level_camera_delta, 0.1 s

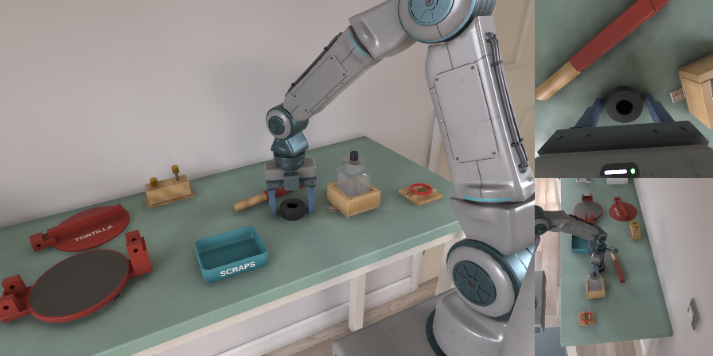R 20 480 719, 0 100 2, 100 0 2, 76. Camera 494, -4 48 88, 100 8 0

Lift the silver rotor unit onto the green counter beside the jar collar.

R500494500500500500500
